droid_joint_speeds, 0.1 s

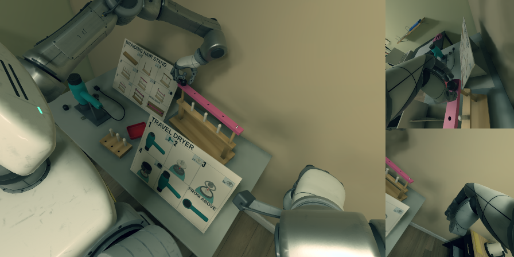R joints 149 127 -104 140 -91 84 -140, 367 -361 480, 23 -10 -97, 97 2 23, 0, tips 23 48 87, 19 51 134, 6 47 80, -11 43 71. L joints 111 34 -125 62 -63 98 -31, 663 194 288, 1 0 -100, 44 -90 0, 37, tips 14 -24 134, 26 -77 135, 7 -78 135, -11 -44 71. Torso joints 732. Base. Camera 102 -264 861, 52 34 -78, 66 -75 11

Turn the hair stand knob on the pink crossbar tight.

[0.00, 0.00, 0.00, 0.00, 0.00, 0.00, -0.01, 1.00, 0.000, 0.000, 0.000, 0.000, 0.000, 0.000, 0.000, 0.000, 0.000, 0.000, 0.000, 0.000, -0.07, -0.04, 0.00, -0.18, 0.15, 0.13, 0.18, 0.64, 0.000, 0.000, 0.000, 0.000, 0.000, 0.000, 0.000, 0.000, 0.000, 0.000, 0.000, 0.000, 0.000, 0.000, 0.000, 0.00]
